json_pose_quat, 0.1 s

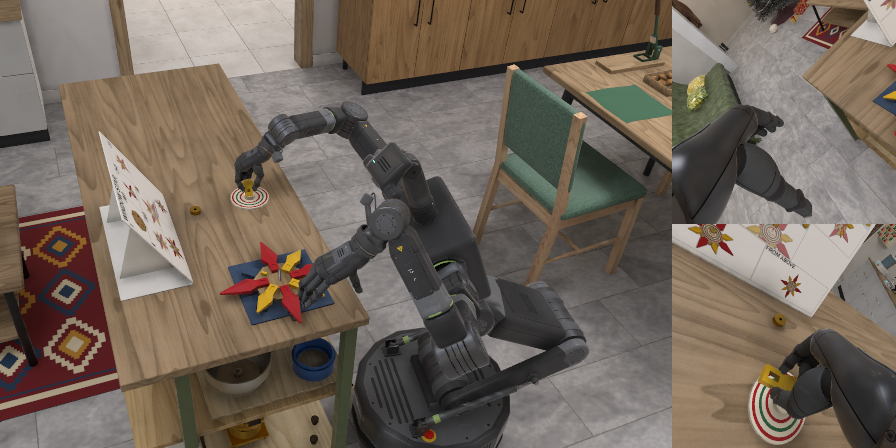R 557 -368 858, 0 0 -100, 99 -13 0, 8, tips 15 31 124, 16 63 125, 7 45 62, -10 42 56, -22 42 51. L 459 326 1083, 0 0 -100, -100 0 0, 96, tips 15 12 123, 21 -106 124, 4 -106 125, -13 -107 122, -28 -104 102. Base. Camera 719 1315 2103, -20 -75 -63, -98 21 5
{"right": {"position": [0.557, -0.368, 0.858], "rotation": [0.002, 0.753, 0.658, 0.000], "gripper": 0.008, "thumb": [0.015, 0.031, 0.124], "index": [0.016, 0.063, 0.125], "middle": [0.007, 0.045, 0.062], "ring": [-0.010, 0.042, 0.056], "little": [-0.022, 0.042, 0.051]}, "left": {"position": [0.459, 0.326, 1.083], "rotation": [0.001, 0.707, -0.707, -0.001], "gripper": 0.096, "thumb": [0.015, 0.012, 0.123], "index": [0.021, -0.106, 0.124], "middle": [0.004, -0.106, 0.125], "ring": [-0.013, -0.107, 0.122], "little": [-0.028, -0.104, 0.102]}, "base": [0.000, 0.000, 0.000]}

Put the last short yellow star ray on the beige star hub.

{"right": {"position": [0.558, -0.300, 0.858], "rotation": [0.002, 0.670, 0.742, 0.000], "gripper": 0.000, "thumb": [0.019, 0.063, 0.109], "index": [0.021, 0.030, 0.109], "ring": [-0.011, 0.043, 0.055], "little": [-0.021, 0.041, 0.051]}, "left": {"rotation": [0.002, 0.707, -0.707, 0.000]}}
